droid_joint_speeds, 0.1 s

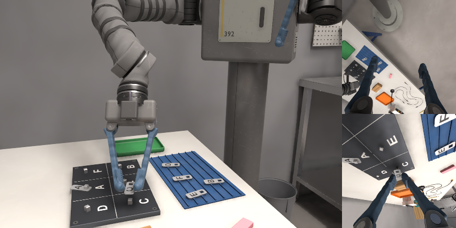R joints 91 19 -118 74 -115 42 -149, 722 -52 855, 48 25 -84, -46 89 0, 16. L joints 118 54 -98 123 -106 115 -156, 400 222 1108, 0 0 -100, 11 99 0, 124. Camera 1123 240 1128, -86 -44 -27, -45 89 0

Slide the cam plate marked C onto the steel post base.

[-0.09, -0.04, 0.00, -0.10, 0.02, -0.05, -0.05, 0.88, 0.00, 0.00, 0.00, 0.00, 0.00, 0.00, 0.00, 0.00]
